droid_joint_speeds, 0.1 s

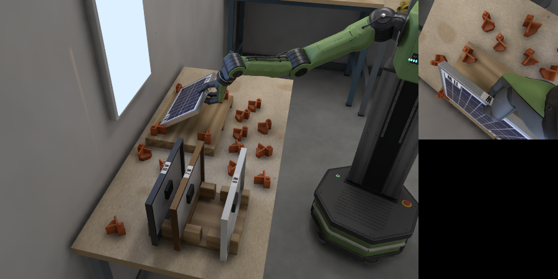R joints 51 43 49 -91 -143, 519 -689 160, 22 -89 -39, -28 33 -90, 0, tips 15 37 124, 21 51 125, 5 50 123, -12 47 120. Torso joints 643. Base. Camera 1554 44 972, -64 -43 -64, -56 83 0

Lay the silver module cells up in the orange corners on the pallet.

[-0.72, 0.04, 0.71, 0.21, 0.48, 1.00, 0.000, 0.000, 0.000, 0.000, 0.000, 0.000, 0.000, 0.000, 0.000, 0.000, 0.000, 0.000, 0.000, 0.000, 0.000, 0.00]
